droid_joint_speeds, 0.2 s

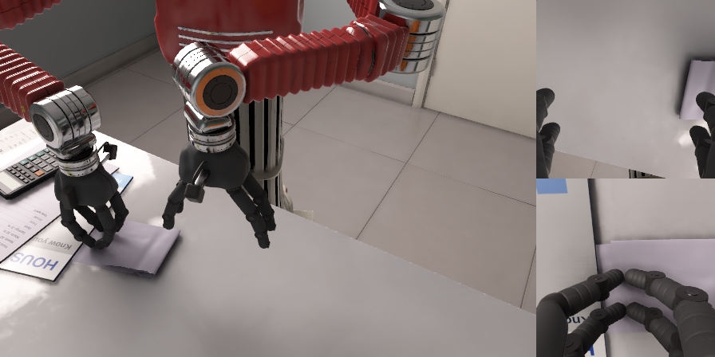R joints 88 34 -93 92 82 -82 -22, 556 -153 14, 0 0 -100, 16 99 0, 0, tips 19 -9 146, 18 7 146, -18 8 146, -18 -7 146. L joints 95 18 -86 75 -93 92 -42, 603 67 110, 0 0 -100, -16 -99 0, 126, tips 18 74 147, 18 -74 147, -18 -74 147, -18 74 146. Torso joints 333. Camera 1118 184 620, -77 -7 -63, -9 100 1

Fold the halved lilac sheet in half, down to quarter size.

[0.00, 0.04, 0.00, 0.02, 0.00, 0.00, -0.02, 0.99, 0.000, 0.000, 0.000, 0.000, 0.000, 0.000, 0.000, 0.000, 0.000, 0.000, 0.000, 0.000, 0.00, 0.00, 0.00, 0.00, 0.00, 0.00, 0.00, 0.00, 0.000, 0.000, 0.000, 0.000, 0.000, 0.000, 0.000, 0.000, 0.000, 0.000, 0.000, 0.000, 0.000]
